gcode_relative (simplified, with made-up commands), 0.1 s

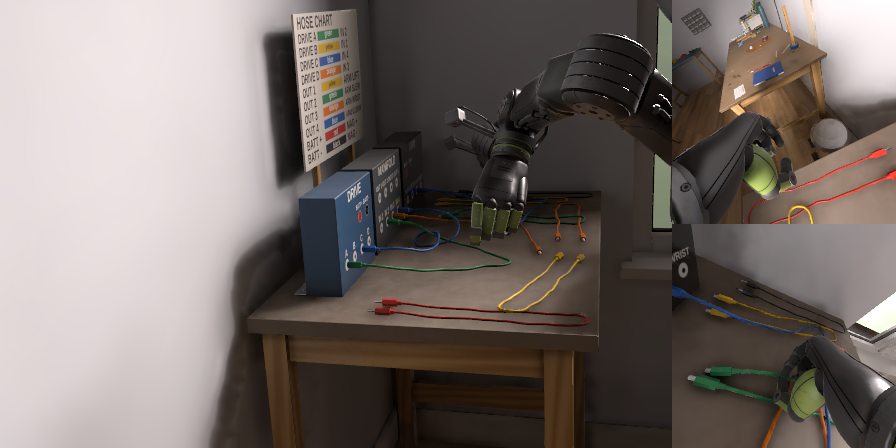R 475 -389 12, 17 -5 -98, -26 -97 1, 0, tips 18 37 106, 19 51 107, 7 45 63, -10 41 57, -21 41 52. L 399 282 137, 24 0 -97, 1 -100 0, 9, tips 18 -30 107, 18 -64 108, 7 -43 74, -10 -40 66, -21 -39 59. Base. Camera 201 1483 504, 32 -91 -26, -95 -32 -7

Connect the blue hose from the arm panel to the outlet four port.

T1 G91 G1 X-3.9 Y-6.6 Z-1.4
T2 G91 G1 X0.0 Y0.0 Z0.0 A0.0 B0.0 C0.0 S9.0
